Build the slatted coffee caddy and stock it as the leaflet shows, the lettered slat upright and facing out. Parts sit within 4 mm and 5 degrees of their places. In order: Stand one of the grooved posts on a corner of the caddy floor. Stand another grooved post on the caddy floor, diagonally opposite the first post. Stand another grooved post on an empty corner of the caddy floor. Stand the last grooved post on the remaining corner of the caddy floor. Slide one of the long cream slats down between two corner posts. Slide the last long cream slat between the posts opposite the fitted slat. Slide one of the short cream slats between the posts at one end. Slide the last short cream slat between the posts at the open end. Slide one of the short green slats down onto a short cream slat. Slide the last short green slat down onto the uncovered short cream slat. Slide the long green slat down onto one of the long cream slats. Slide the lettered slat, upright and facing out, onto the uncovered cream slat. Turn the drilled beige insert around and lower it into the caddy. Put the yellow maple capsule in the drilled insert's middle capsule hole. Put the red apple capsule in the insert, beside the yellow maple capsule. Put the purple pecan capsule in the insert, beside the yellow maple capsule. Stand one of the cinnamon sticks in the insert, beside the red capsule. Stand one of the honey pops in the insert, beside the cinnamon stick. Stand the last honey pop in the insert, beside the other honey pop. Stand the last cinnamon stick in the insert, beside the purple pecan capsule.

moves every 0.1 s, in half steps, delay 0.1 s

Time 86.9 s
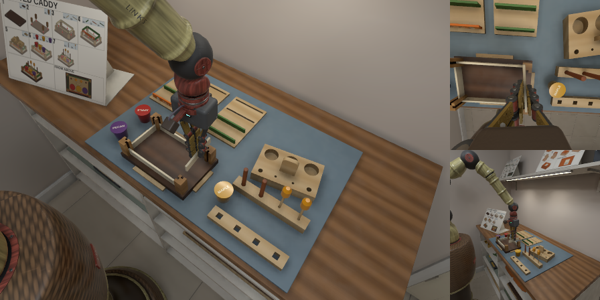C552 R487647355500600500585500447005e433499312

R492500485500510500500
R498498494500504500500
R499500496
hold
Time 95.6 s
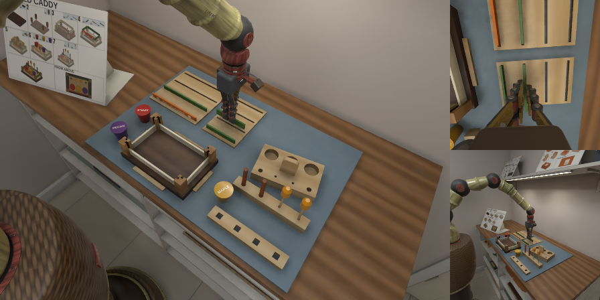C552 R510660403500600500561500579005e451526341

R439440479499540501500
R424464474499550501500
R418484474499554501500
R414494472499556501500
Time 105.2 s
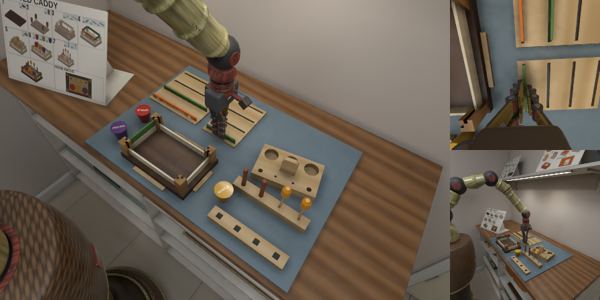C552 R502668392499600499559501581005e450524338

hold
hold
R500490497
R500480497
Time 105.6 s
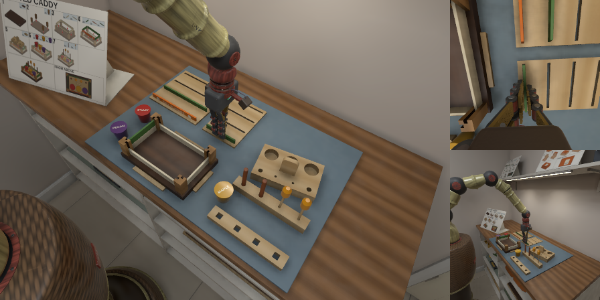C552 R502668392499600499559501581005e450524338

R499456496
R496432493501506499500
R493420483500516500500
R488422471499528501500
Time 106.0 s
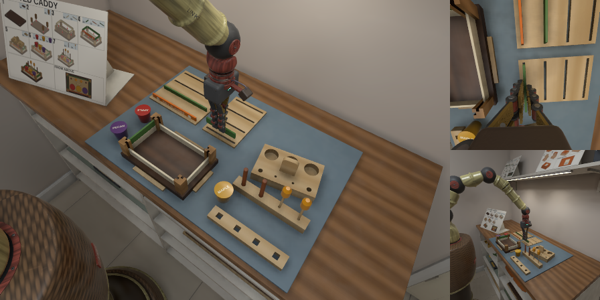C552 R502658391500600500562500579005e447519336

R484442461500540503500
R483466454500550503500
R480486448499556501500
R480494448500558500500
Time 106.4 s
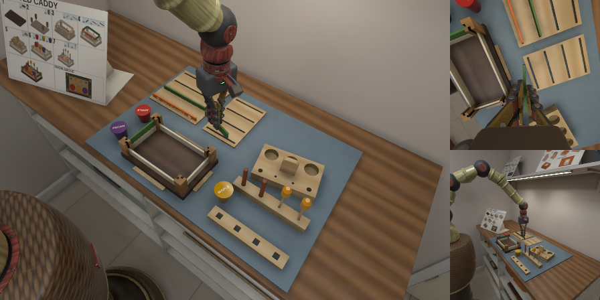C552 R498648383499600501583500555005e442509328

R478496448500558500500
R476496446499558501500
R478496445499558501500
R479496446499558501500
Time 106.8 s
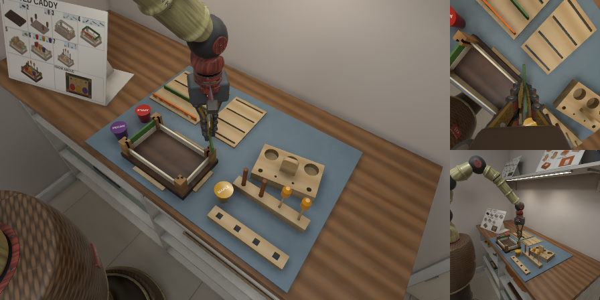C552 R494648372500600500599500514005e438504322

R479498446499558501500
R480498448500556500500
R479496449500556500500
R479496449499554501500
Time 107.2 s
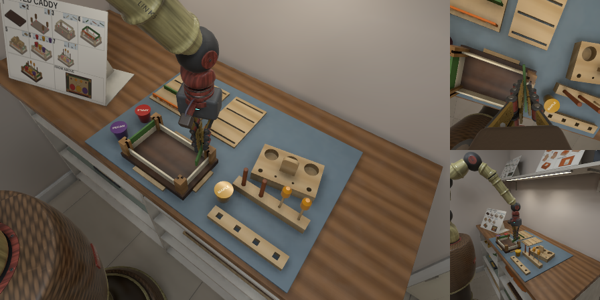C552 R489648361500600501596501471005e435501316

R483496456497546500500
R486498467500534500500
R491498481500520500500
R496500490500510500500
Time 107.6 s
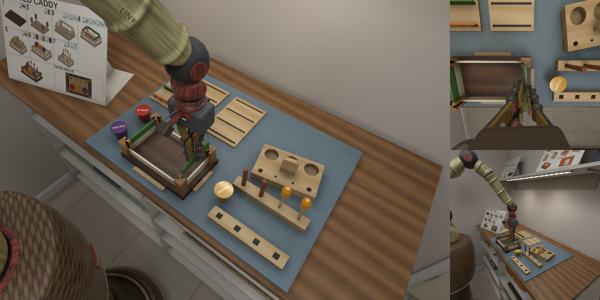C552 R486648353500600500582501443005e432498311

R499500496499504501500
R499500496
R500498497
hold
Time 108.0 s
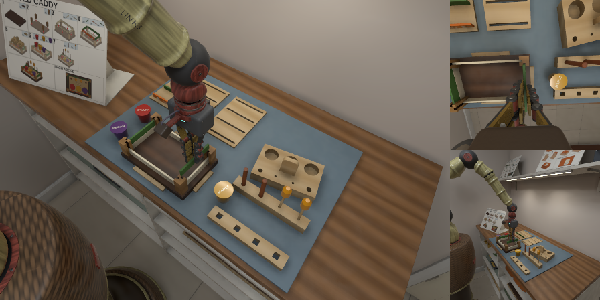C552 R486648352499600499581500441005e433498311

hold
R499504499
R499512499
R500512497501500499500
R500508497
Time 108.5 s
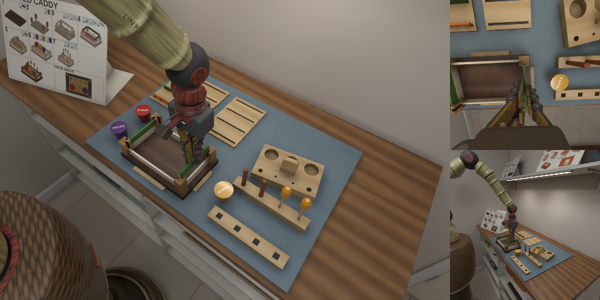C552 R486650353499600500581500441005e434499312

R499508496
R497508497
R499504499
R500500497
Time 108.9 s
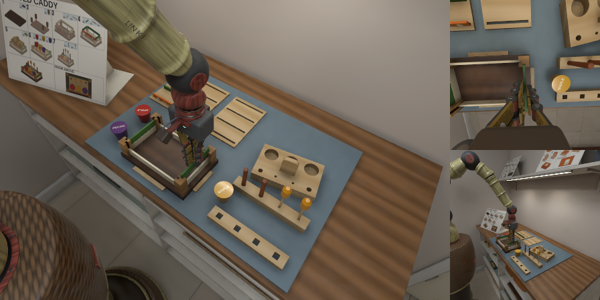C552 R486652353500600500581500441005e434500312

hold
hold
R499508499
R499518499
R499524499
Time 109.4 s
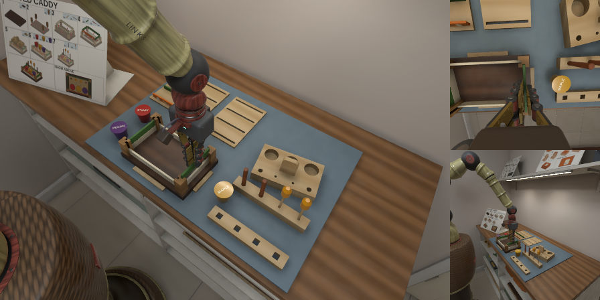C552 R486653353500600500581500441005e435501313

R500520497
R499512496
hold
hold
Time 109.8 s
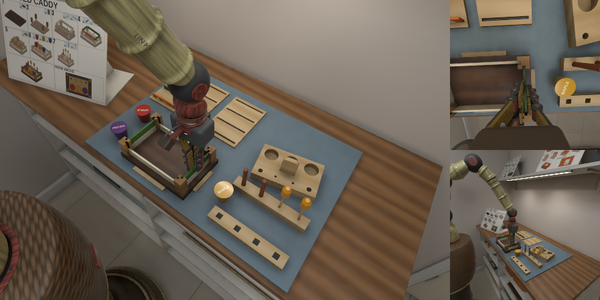C552 R486658353500600500581500441005e437503314

hold
hold
hold
R497500497
hold
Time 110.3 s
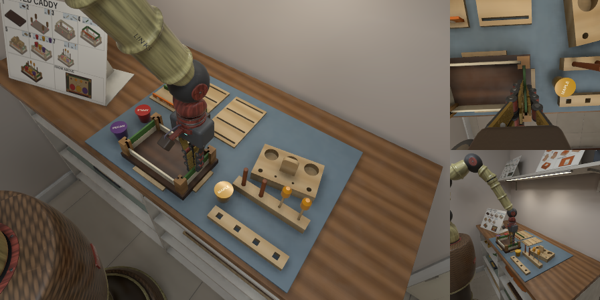C552 R486658353500600500581500441005e437503315

hold
R499500496500500500512
hold
hold
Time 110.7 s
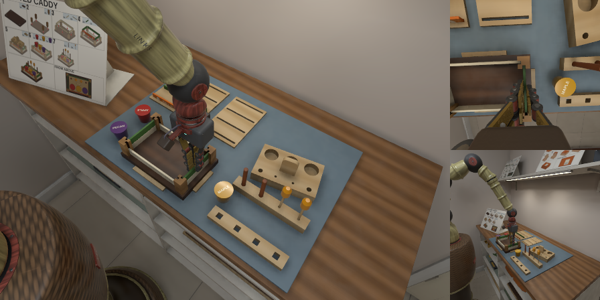C552 R486658353500600500581500441005e437503315

hold
hold
hold
R499494499
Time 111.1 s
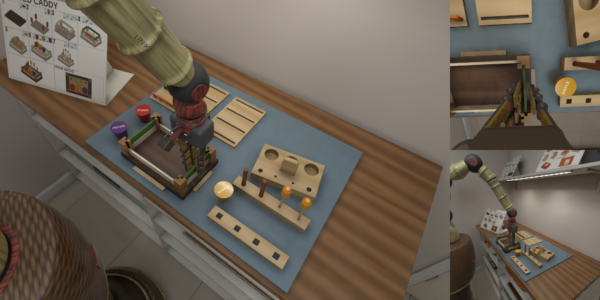C552 R486659352500600500581500441018e438504315

R499486499
R499476499
R500460497
R497450500500498500500
